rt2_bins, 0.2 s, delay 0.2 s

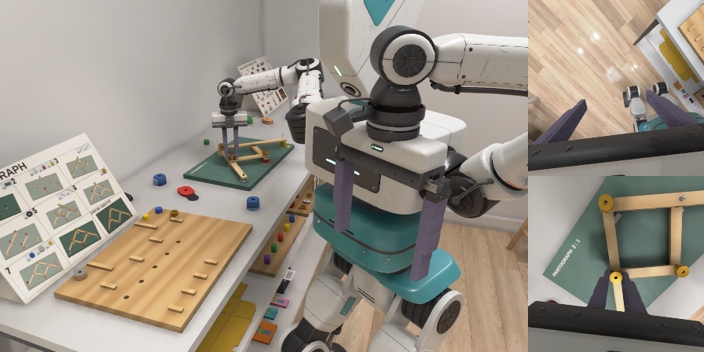R 31 -691 850, 0 0 -100, -88 48 0, 25. L 349 269 1107, 0 0 -100, 0 -100 0, 128. Base. Camera 749 570 1442, -51 -74 -43, -82 57 -2

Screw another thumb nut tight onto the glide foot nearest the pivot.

0 128 128 128 128 128 44 255 128 128 128 128 128 128 0 128 128 128
